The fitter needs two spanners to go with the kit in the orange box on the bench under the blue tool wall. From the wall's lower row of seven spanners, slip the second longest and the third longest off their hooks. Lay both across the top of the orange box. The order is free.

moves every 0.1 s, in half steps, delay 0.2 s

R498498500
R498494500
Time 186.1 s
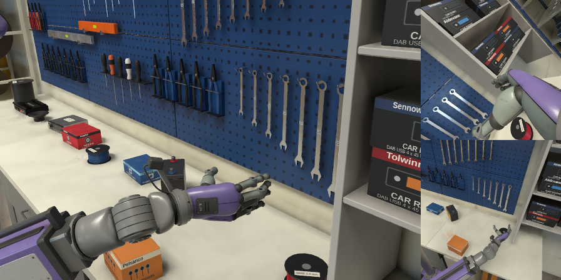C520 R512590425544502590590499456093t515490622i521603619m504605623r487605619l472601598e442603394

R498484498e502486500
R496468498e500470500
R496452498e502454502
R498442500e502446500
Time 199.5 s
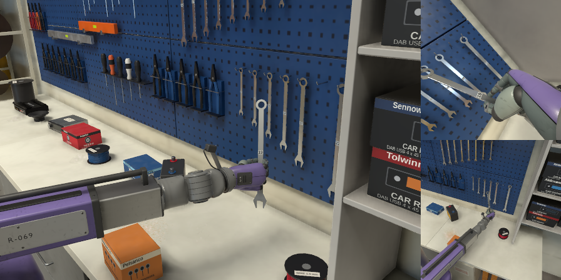C520 R530617500526514596597500474000t515538621i516563622m507532570r492528565l483531556e466613449

R444514509482464502500
R442514509480464501500
R441514507478464499500
R437512506480464497500
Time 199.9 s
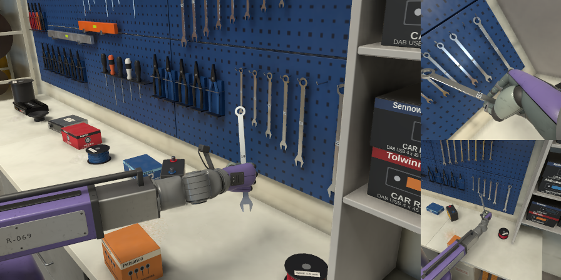C520 R518621503502527596600499498000t516538621i516563622m507532570r492528565l483531556e465611444

R435514506480464497500
R433514506480464495500
R433514506480464495500
R431514505481464494500
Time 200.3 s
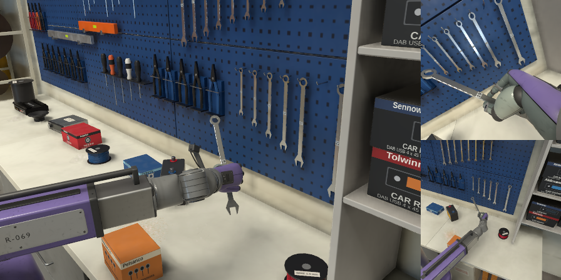C520 R504625504480541589598499522000t516537621i516563622m507532570r492528565l483531556e463609442

R431512503481464494500
R432512499481464492500
R434512498483464490500
R436512498483464490500
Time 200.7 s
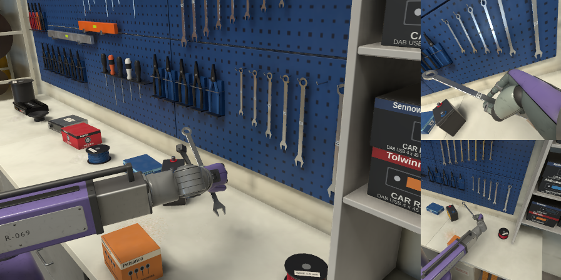C520 R490628504462553576589499545000t516537621i516563622m507532570r492528565l483531556e461606442

R438510496485464490500
R438510494485464488500
R439510490486464486500
R441508490488462486500
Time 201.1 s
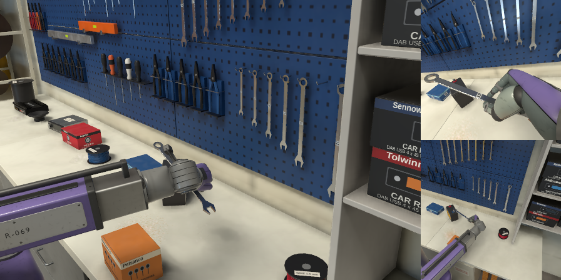C520 R477632503450564559576499565000t516537621i516563622m507532570r492528565l483531556e458604444

R443508489488462486500
R447508487490464487500
R447508485490464487500
R449506485492464487500
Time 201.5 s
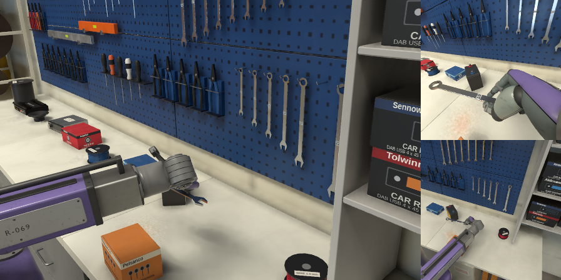C520 R465634500445573540558499582000t516537621i516563622m507532570r492528565l483531556e456602446

R452506484492462485500
R456510482494464485500
R460516481496466487500
R462528481496468487500
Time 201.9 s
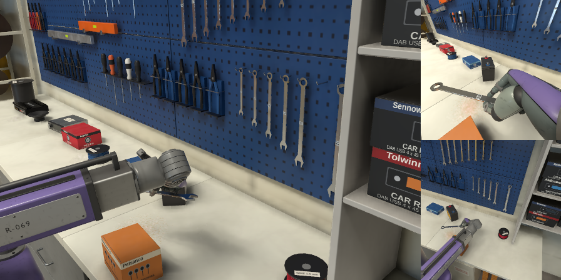C520 R455637497445581522535499594000t516537621i516563622m507532570r492528565l483531556e453601448

R466538480498470488500
R468544480497474490500
R472546480499478492500t501515494i502482495
R478540483499482492500
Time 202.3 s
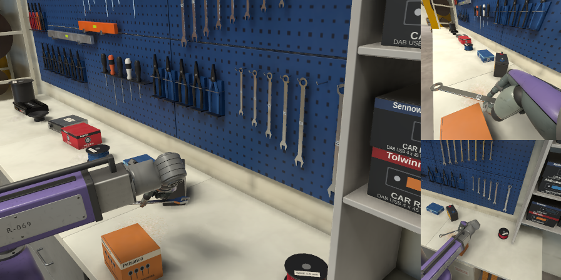C520 R449644492449585509516499599000t516537621i516563622m507532570r492528565l483531556e450605449

R484530486499486494500
R489516491499490496500
R495508493
hold
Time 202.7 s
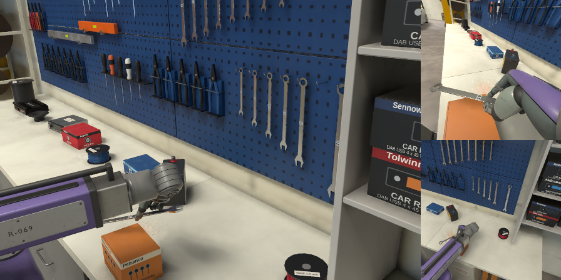C520 R445651490452588503505499600000t515537622i516562622m507532570r492528565l483531556e448610449

hold
hold
R498500498
R498502498
R497510496500498500500
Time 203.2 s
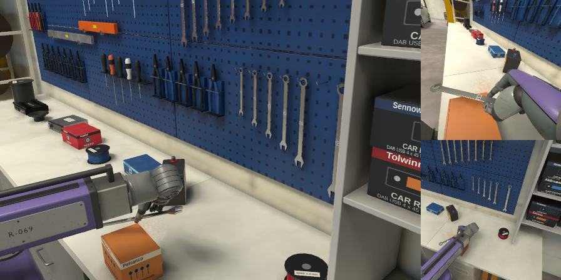C520 R445652490452588503505500600000t515537622i516562622m507532570r492528565l483531556e448610449

R495518495500496498500
R493528493501494496500
R493532493501494496500
R495532493500494498500
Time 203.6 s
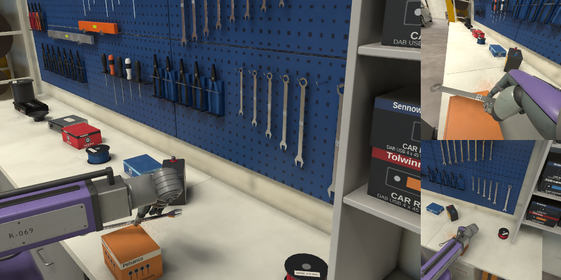C520 R444656489453588502502500600000t515537622i516562622m507532570r492528565l483531556e448613449

R497526496500496498500
R498518498
R498512498
hold
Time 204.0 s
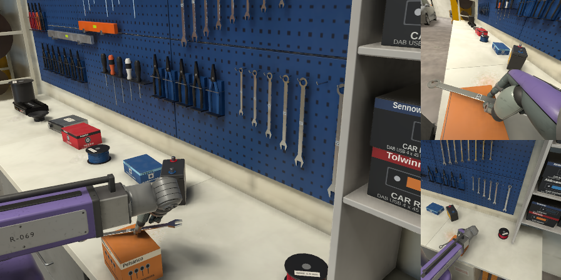C520 R444662488454589500499499600000t515537622i516562622m507532570r492528565l483531556e447618449

R498500498
R498500498
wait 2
Rt501508497i502491498r500500499l500500501
Rt499500500i500499500r500500501l500500501
Rt500499500i500501500r499500500l501500500
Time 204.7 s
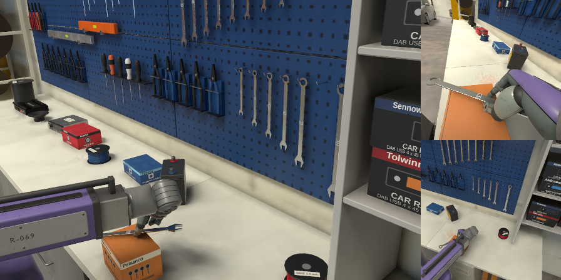C520 R444662488454589500500500600000t516537621i516562622m507532570r492528565l483531556e447618449

Rr500500499l501500500
Rt500498500i500501500r500500499
hold
Rt499493500i499505500m500500501r500500501l500500501
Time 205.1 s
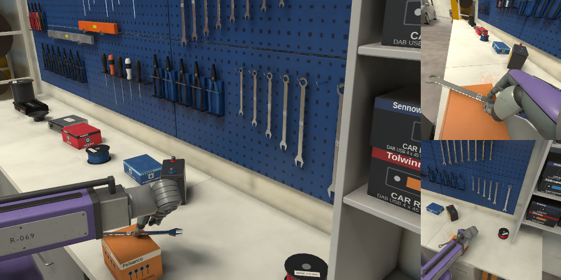C520 R444662488454589500500500600000t516537621i516563622m507532570r492528565l483531556e447618449

Rt499490501i499503501m500500506r500500504l499501505
Rt499489501m500502511r499502509l499500507
Rt499491501m500502507l500500510
Rt498493501m500501504r500502507l500501506
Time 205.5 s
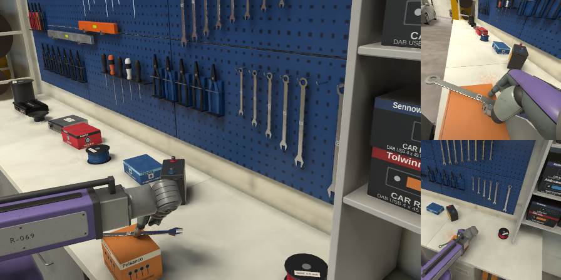C520 R444662488454589500500499600004t516531621i515568623m507532574r492528568l483532559e447618449

Rm500501503r500501503l500501504
Rr500501503l500501502
Rt498497501m499501503l500500504
Rt498498501m499502505
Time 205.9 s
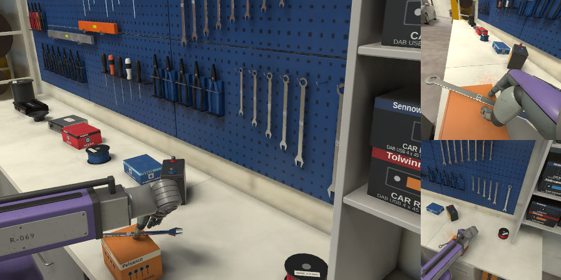C520 R444662488454589500500500600011t516525622i515568623m507534582r491531577l482532568e447618449

Rt498497500i500502500m500501503l500500502
Rt498497500m500501503
R498498498i500501500m500501502
R500494498l500500501
R500488498
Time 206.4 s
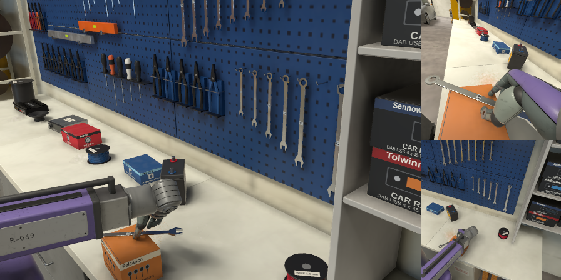C520 R444662488454589500500500600013t515524622i515569623m506536586r491531578l482532570e447618449

R500478500500502500500t500501500
R502468500500504502500t501503500
R508458503501508504500
R513450506501512506500
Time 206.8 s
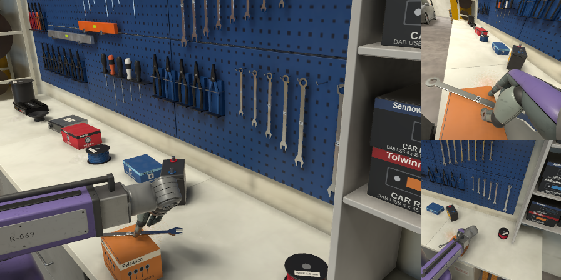C520 R444658489454589500501500600014t514524622i515569623m506536587r491531579l482532570e447615449

R517444510501518508500
R522444515501524510500
R528450518502528512500
R534456520504532515500
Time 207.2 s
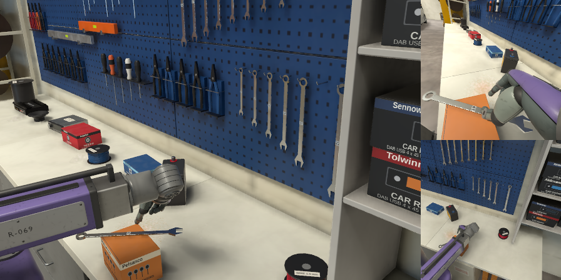C520 R447648491450586506512500599012t515526622i515569623m506536587r491531579l482532570e449608448

R536466521504534515500
R538472521506534515500
R538478521506534515500
R542482519506536513500
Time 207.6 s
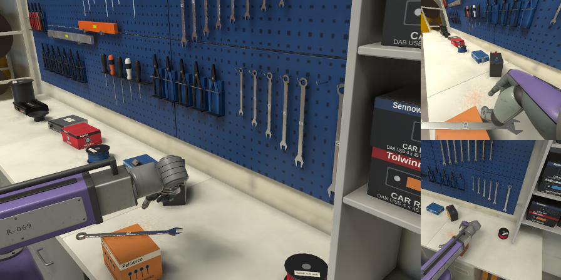C520 R454641496444580521534500594012t515526622i515569623m506536587r491531579l482532570e453604448

R544484520508536513500
R544484520510536513500
R546484518510536513500
R548482518512534514500
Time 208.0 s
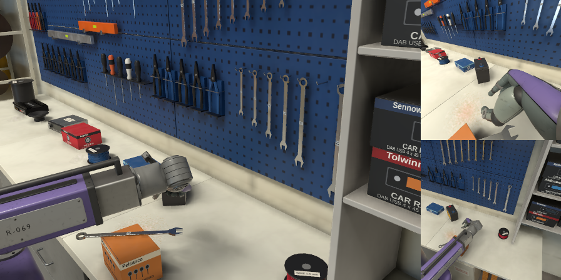C520 R463637501444573538556499583012t515526622i515569623m506536587r491531579l482532570e455605447

R550482516512534514500
R550482516515534512500
R553480515515534512500
R555478513517534512500
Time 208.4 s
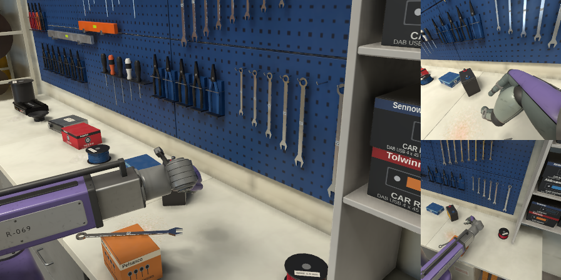C520 R474634506448564557574500568012t515526622i515569623m506536587r491531579l482532570e457606446

R557478511517534510500
R557480509517534510500
R560478508517534508500
R562478504519534508500
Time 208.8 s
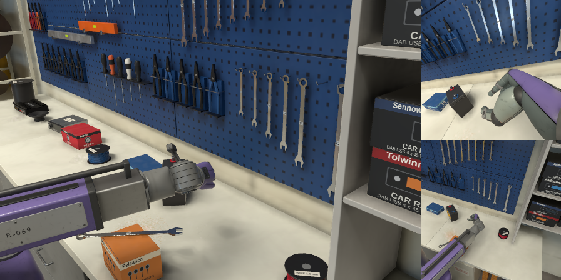C520 R486629509459553574587500549012t515526622i515569623m506536587r491531579l482532570e460607446

R562476502519536506500
R563478500520536505500
R560478502520534505500
R560478502520534505500
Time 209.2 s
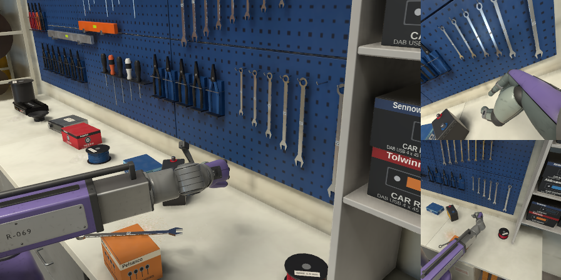C520 R499625510475541588596499528012t515526622i515569623m506536587r491531579l482532570e462608447

R558478501520534503500
R554478501520534501500
R550480504520534499500
R548480506520534499500
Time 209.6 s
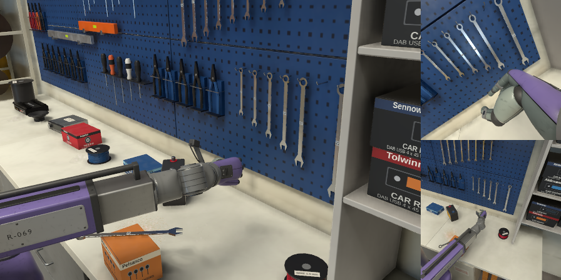C520 R512620511495528596600500505012t515526622i515569623m506536587r491531579l482532570e463610450

R543482508520534499500
R542482505521534497500
R540482505521534497500
R540482503519534494500
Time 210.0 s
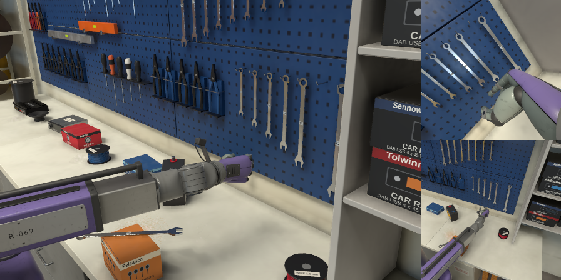C520 R522616513518515597598499482012t515526622i515569623m506536587r491531579l482532570e463612457

R540482503519536494500
R540484499517536494500
R542482499517536492500
R545480498517536490500
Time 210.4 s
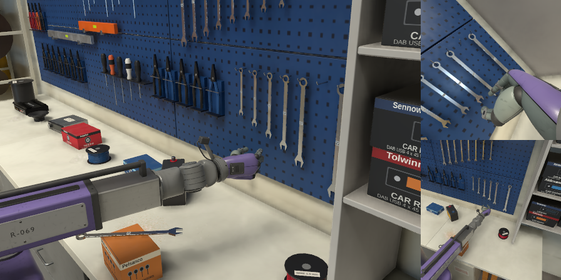C520 R531613513540502592592500460012t515526622i515569623m506536587r491531579l482532570e464615465

R546480502515534490500
R548480504515534490500
R547480508515532490500
R547482512513530490500
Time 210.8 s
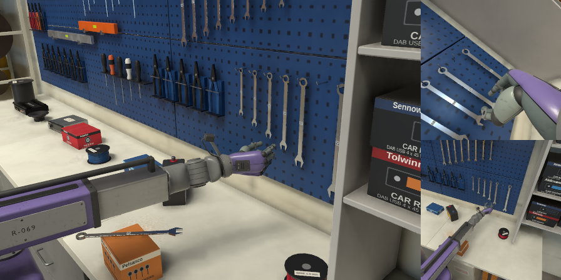C520 R542609513560489579579499439012t515526622i515569623m506536587r491531579l482532570e468617476

R546484518511526489500
R545486524509522491500
R543490528507516493500
R543492530505512495500
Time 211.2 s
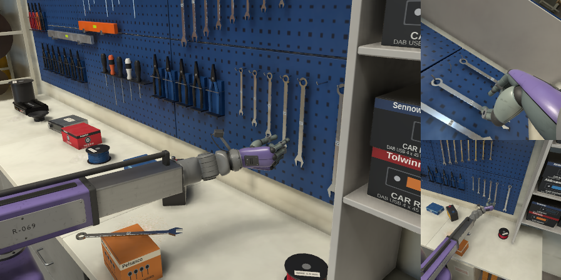C520 R552605516572479566567500426012t515526622i515569623m506536587r491531579l482532570e477618489

R543494530
R539496529
R533496526
R527498522
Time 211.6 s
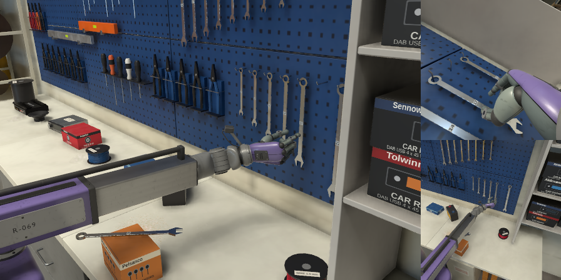C520 R561604522575476561563500422012t515526622i515569623m506536587r491531579l482532570e485619498

R522498517
R517498512
R511498507
R507498505
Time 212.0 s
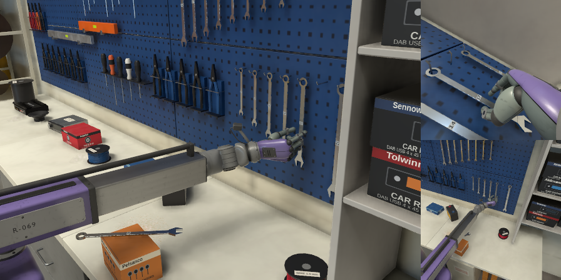C520 R566604526575476561563500423012t515526622i515569623m506536587r491531579l482532570e490619502

hold
hold
hold
R500496498t500502500i500499500
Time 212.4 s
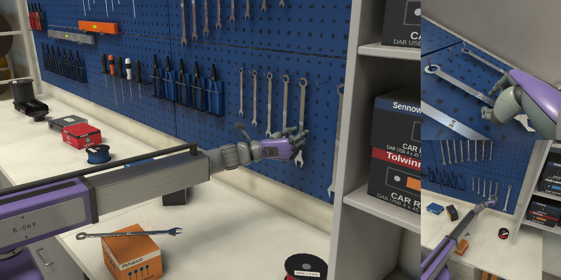C520 R567604527575476561563500423012t515526622i515569623m506536587r491531579l482532570e491619503

Rt500505500i500496500
Ri500495500
Rt500505500i501495499
Rt500504500i501495499
Rt500504500i500499500
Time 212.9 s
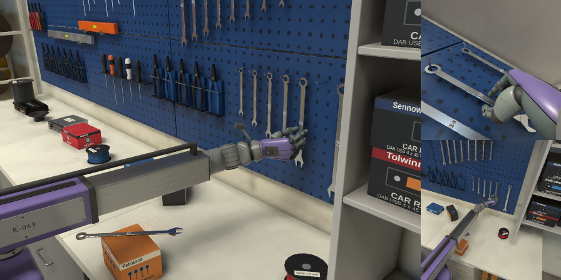C520 R567604527575476562563500423004t515531622i516564622m506536587r491531579l482532570e492618503

Rt500504500i499502501
Rt500504500
Rt500504500i500498500
R498498498t500505500i501495499
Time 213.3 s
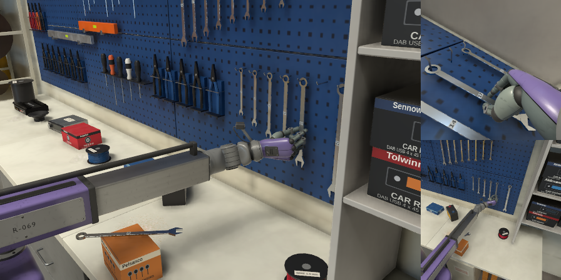C520 R567604527575476562563500423000t515535622i515564622m506536587r491531579l482532570e492618503

Rt500501500i500499500
Rt501508497i501493499m500499498r500499498l500500499
Rt502515493i502485496m500498496r500499496l501499497
Rt502519491i503480494m500498496l502499496
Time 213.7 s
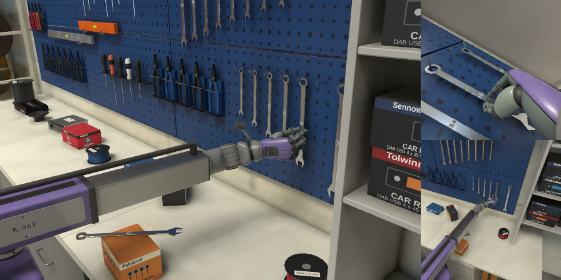C520 R567604528575476562563500423000t515537622i516563622m506536587r491531578l482532570e492619503

Rm500498496r500499496l502500496
Rt502519491i503481494m500498496r500499496l502500496
Rm500498496r500499496l501499496
Rt502519492m500499496r500499496l501499496
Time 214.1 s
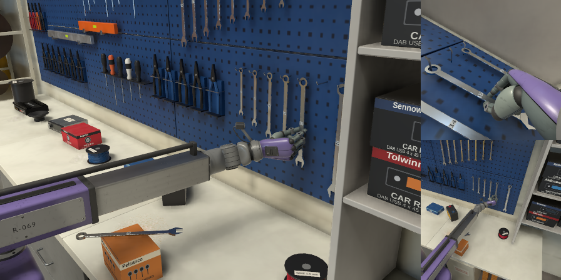C520 R567604528575476562563500423000t515538622i516562622m506534582r492530574l483531565e492619503

Rm501499496r500499496l500499496
Rm501499496r500499496
Rm500499496r500499496l500500498
Rm500499496r500499496
R498496498m500499496r500500496l500501499
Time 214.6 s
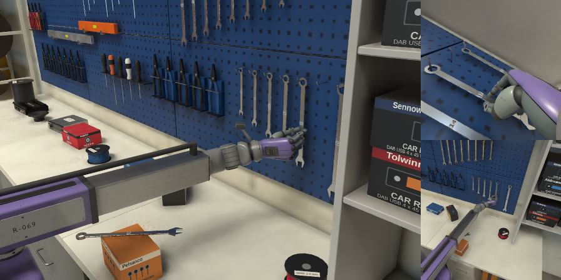C520 R567604528575476562563500423000t515538622i516562622m507532576r492528568l483530559e492619503

R498494498
R496492498m500500497r500500497l500501499
R495490495
R491490493
R485490488
